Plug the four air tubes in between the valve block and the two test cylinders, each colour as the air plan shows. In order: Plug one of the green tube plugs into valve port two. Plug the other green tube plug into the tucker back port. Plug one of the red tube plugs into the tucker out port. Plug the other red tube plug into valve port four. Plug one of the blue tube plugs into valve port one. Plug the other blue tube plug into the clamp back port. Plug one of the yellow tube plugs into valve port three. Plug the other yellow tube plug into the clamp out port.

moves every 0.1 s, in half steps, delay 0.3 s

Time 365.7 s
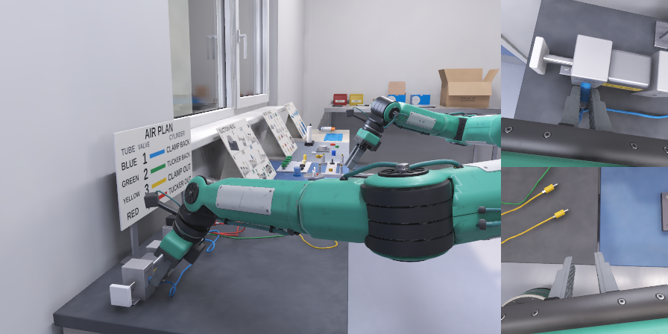C512 R581575571450587503506500600028e693548604 L452601436447584513524500597013e548543365

hold
hold
L504498499501500498516
hold
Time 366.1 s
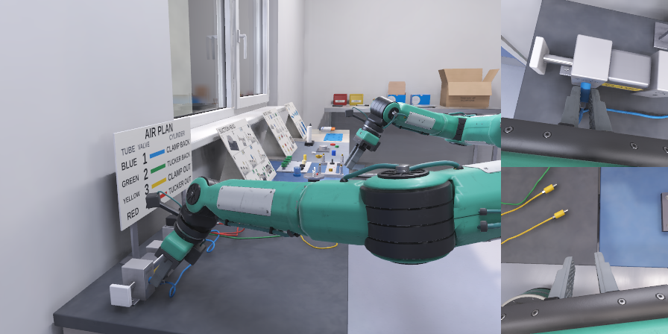C512 R581575571450587503506500600028e693548604 L452601436446583513524500597013e548543363

L504498499500500500500
hold
L507488496
L519470493
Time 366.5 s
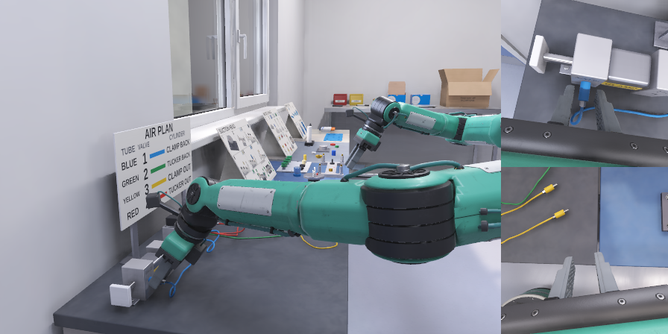C512 R581575571450587503506500600028e693548604 L453601436446583513524500597029e548543363

L537452502500502500500e504472478
L559442521500508500500e505466476
L573452550500514500500e504476487
L578478578500518500500e497492512
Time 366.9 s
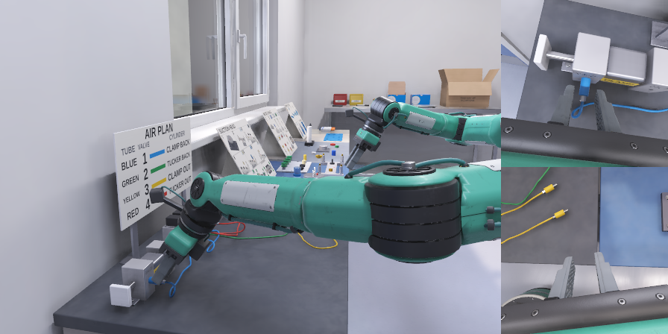C512 R581575571450587503506500600028e693548604 L457596436446583514525500597029e549540359

L578496599501524498500e491498531
L577502605501526498500e488498542
L575500602500528500500
L577500603500530500500
